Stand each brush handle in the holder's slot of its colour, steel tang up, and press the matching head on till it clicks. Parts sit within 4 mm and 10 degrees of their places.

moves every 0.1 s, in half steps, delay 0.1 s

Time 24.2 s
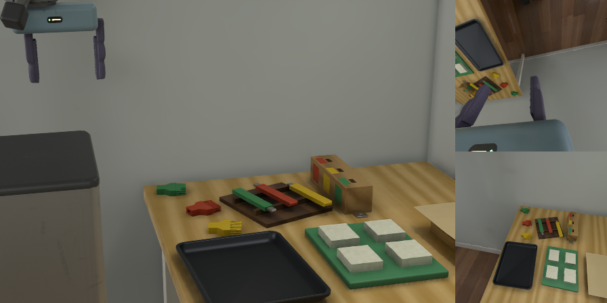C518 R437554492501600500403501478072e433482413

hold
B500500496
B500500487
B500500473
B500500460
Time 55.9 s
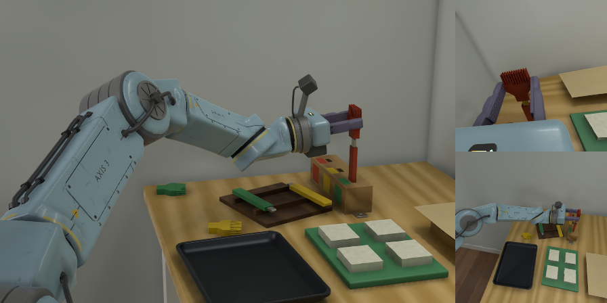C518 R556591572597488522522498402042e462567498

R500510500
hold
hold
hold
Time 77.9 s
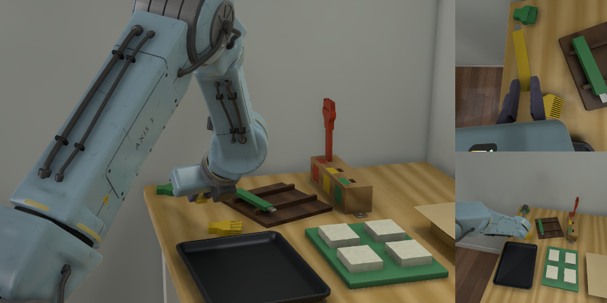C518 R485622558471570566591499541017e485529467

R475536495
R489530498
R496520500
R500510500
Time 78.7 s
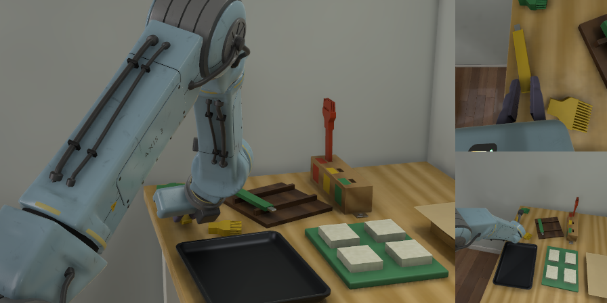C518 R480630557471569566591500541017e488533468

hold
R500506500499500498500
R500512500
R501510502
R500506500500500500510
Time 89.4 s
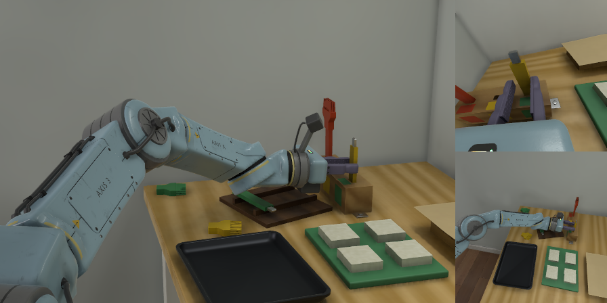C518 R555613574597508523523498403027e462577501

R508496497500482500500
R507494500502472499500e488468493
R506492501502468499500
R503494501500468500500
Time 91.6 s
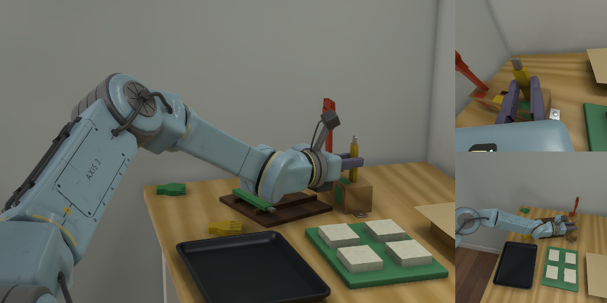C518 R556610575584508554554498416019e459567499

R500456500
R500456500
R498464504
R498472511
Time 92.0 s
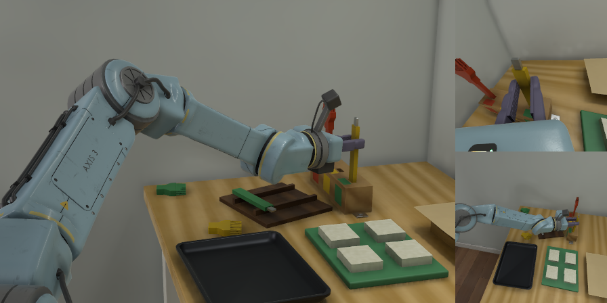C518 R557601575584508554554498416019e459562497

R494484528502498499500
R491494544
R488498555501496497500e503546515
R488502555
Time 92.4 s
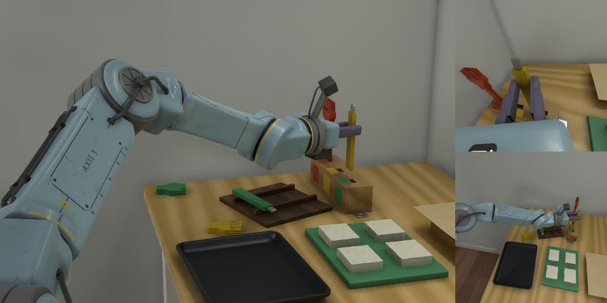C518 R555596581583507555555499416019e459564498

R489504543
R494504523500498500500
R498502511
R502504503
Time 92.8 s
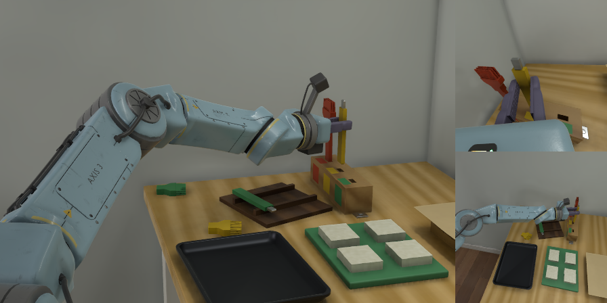C518 R553597590582507556557498418019e461571500

hold
hold
hold
R499508498499500498500
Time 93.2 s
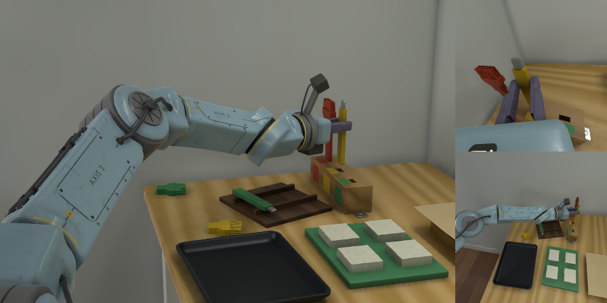C518 R553598590582507557557498418019e461572500

R497516499496500498500
R497518499
R500516500
R500520500
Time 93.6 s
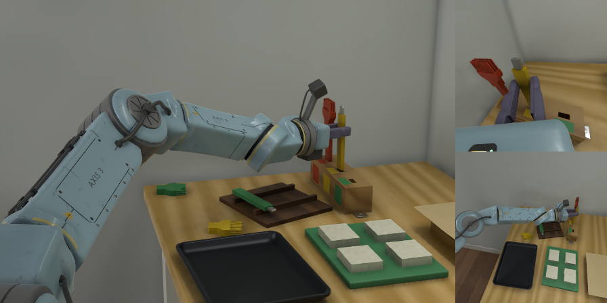C518 R553601590582507557557496418019e461574500

R500526500
R500532500
R500534500
R500530500
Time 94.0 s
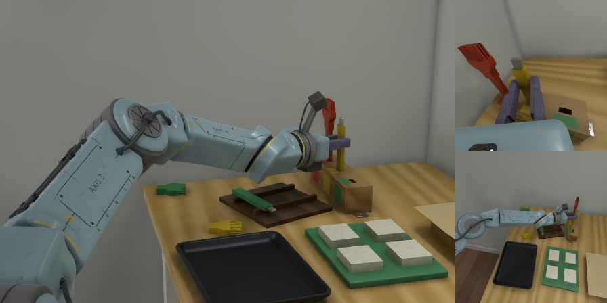C518 R553607590582507557557496418019e461577501

R500524500
R500516500
R500508500
hold
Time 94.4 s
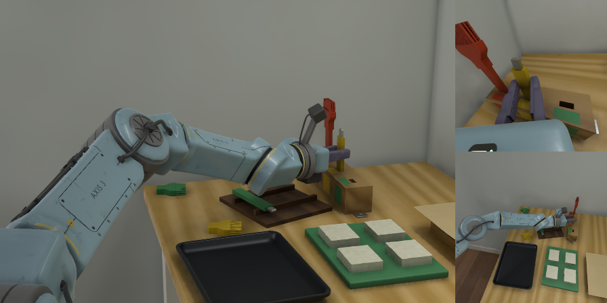C518 R553611590582507557557496418019e461581502

hold
R500502500500502500510
R500502500500502500509
R500500500500500500500
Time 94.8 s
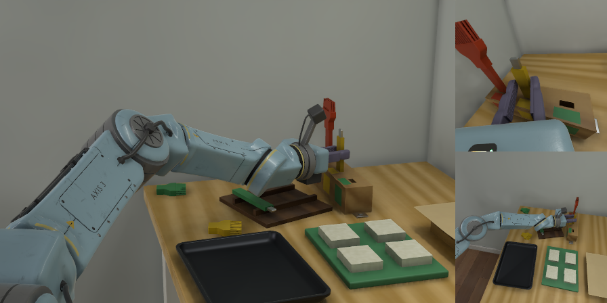C518 R552612590583507556556496417027e461581502

hold
R500500500
R502500499
R504500495
hold
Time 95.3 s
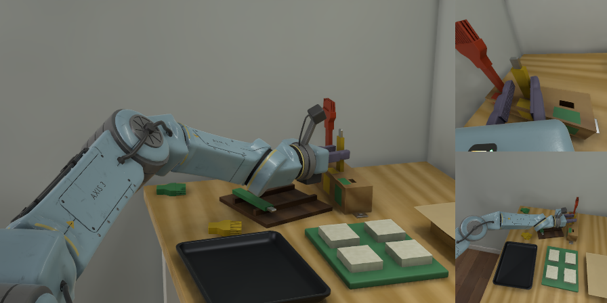C518 R553612590582507556556496418028e461581502

hold
hold
R491498494
R481494489
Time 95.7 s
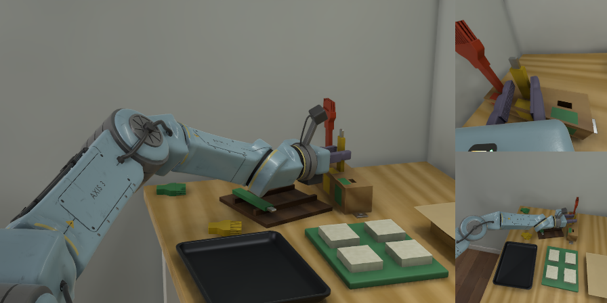C518 R553612589582507556556496418028e461581502

R468490480498502508500
R464492473496506517500
R462494470495510525500
R462500470490512533524
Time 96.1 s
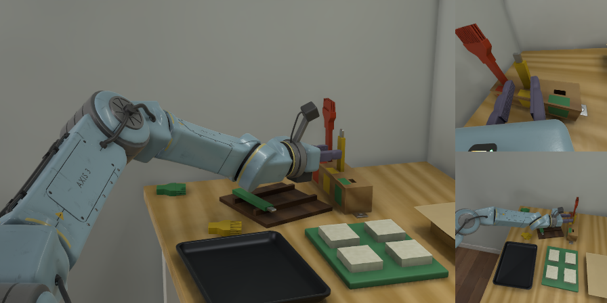C518 R547610585583512554555499416028e453573501

R464504471490512535500
R467510471490512535500
R463512469490512535500
R457510466491512537500
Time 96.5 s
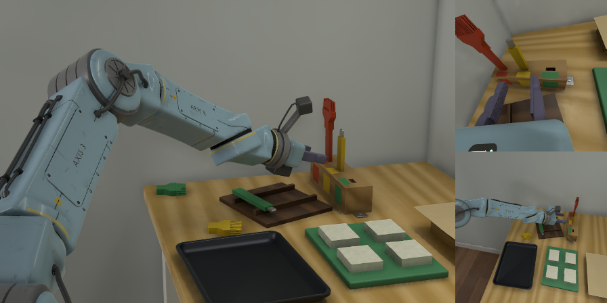C518 R540611579582536545547505412046e454557496

R453512461491512537500
R452514459490512535500
R450516459490512535500
R450516459490512535500
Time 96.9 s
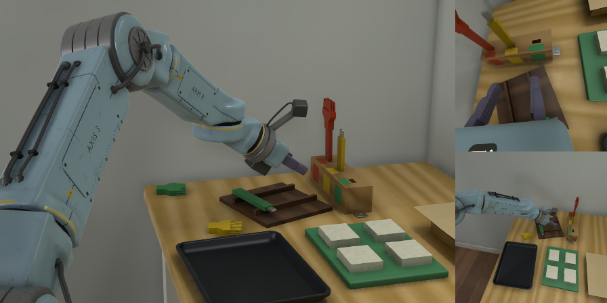C518 R530613570572560535536510407052e460544488

R451516458490512535500
R451516460490512535500
R451518460490512535500
R452518459491512534500
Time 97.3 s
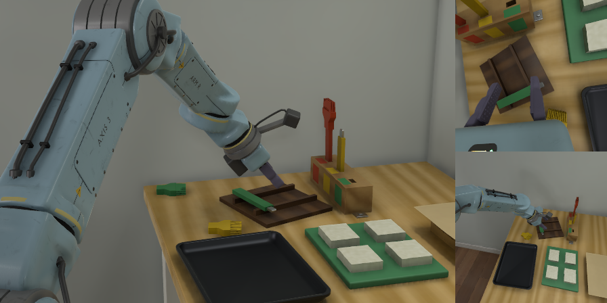C518 R519617561556579523525510404052e465536482

R451520458490514535500
R451520458491514537500
R453518461490512535500
R458518465490512535500
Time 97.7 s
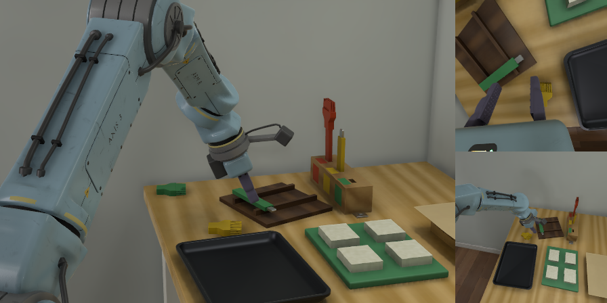C518 R507621552535593513514509401052e470532477

R464520471490514535500
R472518475491514534500
R479514483492510529500
R485512488494508523500
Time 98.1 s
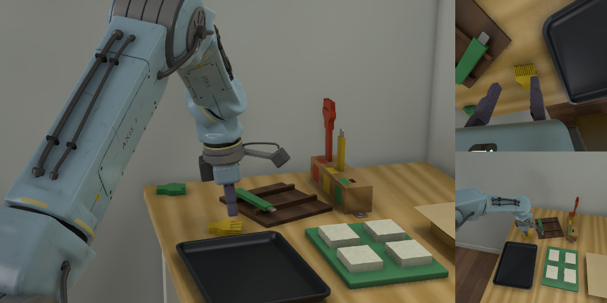C518 R499624546510599504503503400052e477532474

R493510493494506516500
R498508497497504509500
R500508500
R500506500
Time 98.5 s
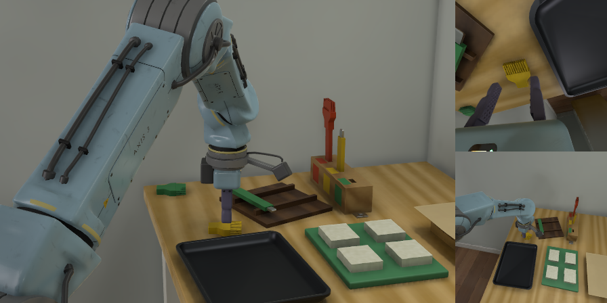C518 R497626544498600499498499400052e482535474

R500504500
hold
hold
hold
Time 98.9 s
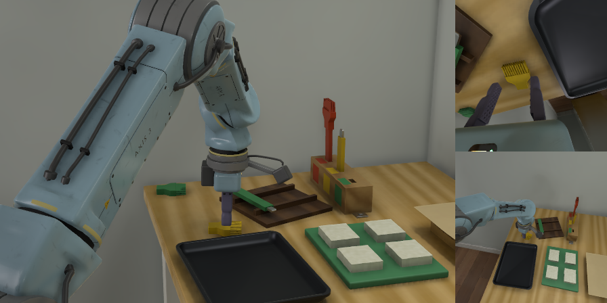C518 R497627544497600499498499400052e482535474

R502512499500498500500
R503522498
R503526501501498502500
R501522502
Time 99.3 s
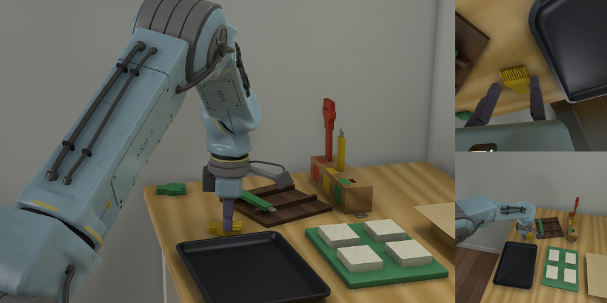C518 R497630543497600499499499400052e483537475

R501514502
R499504503
hold
hold
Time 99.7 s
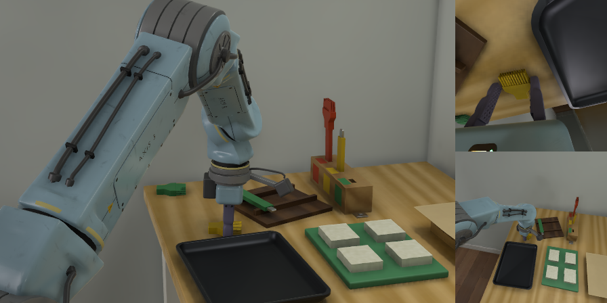C518 R497633544497600500499500400052e484538476

R500500500500500500460
R500500500500500500460
R500500500500500500460
R500500500500500500460
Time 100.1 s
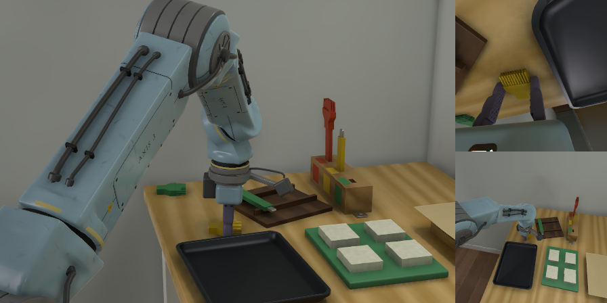C518 R497633544497600500499500400043e484538476

R500500500500500500490
R500500500500500500490
R500500500500500500490
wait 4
R503486501501500494500
R503466501501498487500
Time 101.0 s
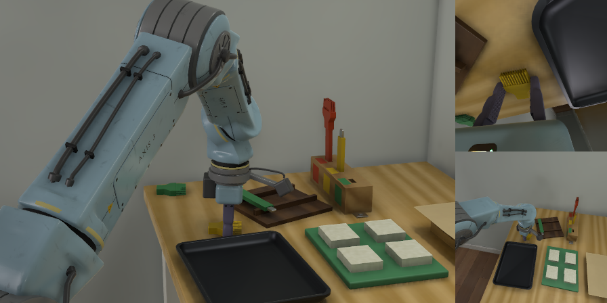C518 R497632544497600500499500400042e484538476

R507438503501496480500
R514418507501496473500
R523416514504496466500
R532430520504496462500
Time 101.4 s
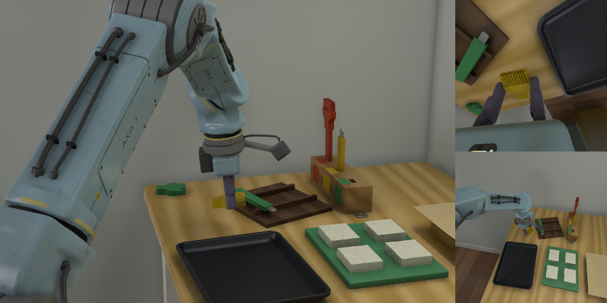C518 R500618545514599502502502400042e476531473

R541440526502496463500
R545442533502494463500
R552446536504494462500
R557452540506494461500
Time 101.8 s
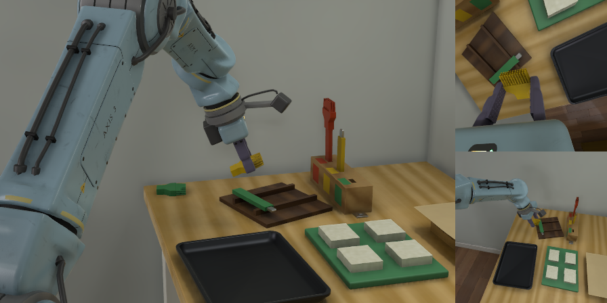C518 R509604552541591506507503400042e468528474

R559456543504496462500
R561460546504496462500
R562466548504494462500
R565468549504494462500
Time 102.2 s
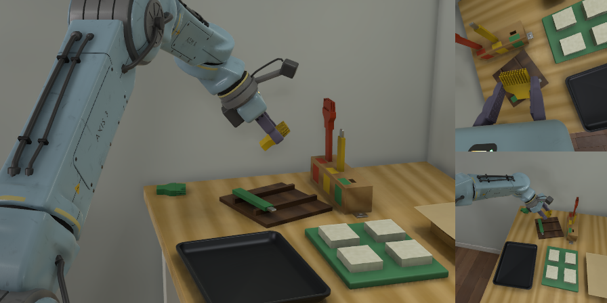C518 R522594561565575511511505401042e464533480

R565472549504494462500
R565478546504494462500
R564484547504494462500
R561488546504494462500
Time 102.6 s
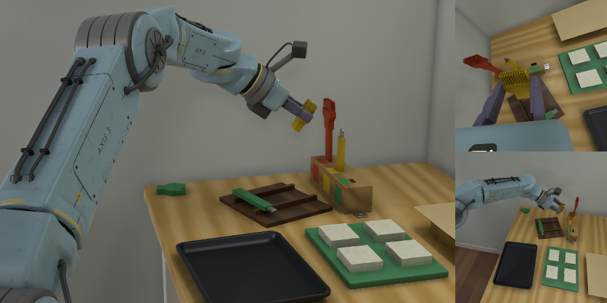C518 R535588572583554516517504401042e463544488

R556494542504494462500
R553498537506494461500
R546504534506494461500
R539508527504496462500
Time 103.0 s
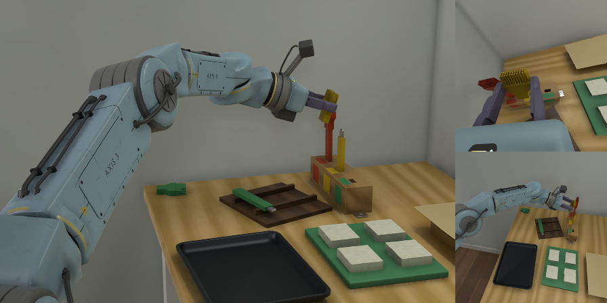C518 R547587582594524522522502403042e467564496

R531510523503496467500
R524512518503496475500
R513510508502498484500
R505510504501498490500
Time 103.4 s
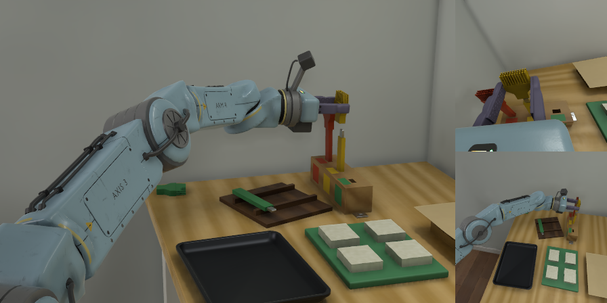C518 R552588586597506525525499403042e469576499

R503506501
R500508500
hold
R500502500
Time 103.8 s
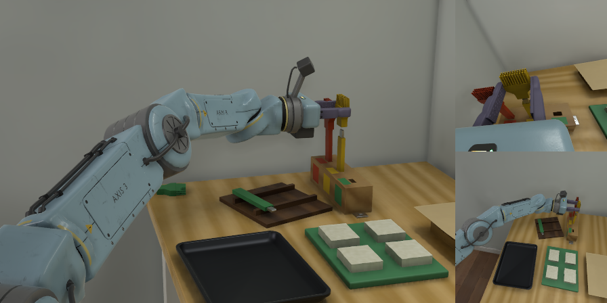C518 R552590586597503526526499403042e469578499

hold
hold
hold
R500502500500502500500
R503504501
